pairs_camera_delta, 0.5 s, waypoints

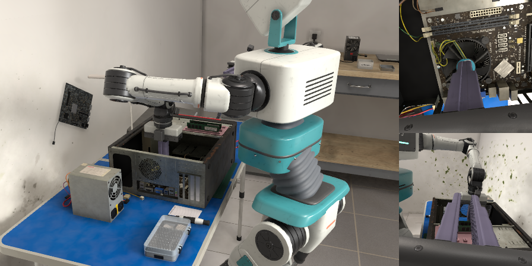R 121 -244 1628, -50 32 -81, -87 -20 46, 16. L -132 125 1439, -2 93 38, 95 14 -30, 0. Base. Camera 739, 1 -93 -38

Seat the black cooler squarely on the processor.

R: position x=-2 y=+1 z=+2 rotation rx=-0.1 ry=+0.0 rz=-0.2 | L: position x=+1 y=+0 z=-1 rotation rx=-0.1 ry=+0.2 rz=-0.3 grip=+1 | base forward=+0 left=+0 turn_left=+0.0
